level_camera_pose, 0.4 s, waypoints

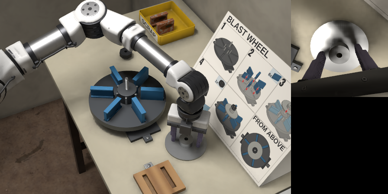R 117 1016 772, -1 100 0, 96 1 -29, 64. Base. Camera 1036, 0 73 68, 100 0 0
R529754443499600500596501471064 B500500500

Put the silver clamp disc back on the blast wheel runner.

R529754443499600500596501471029
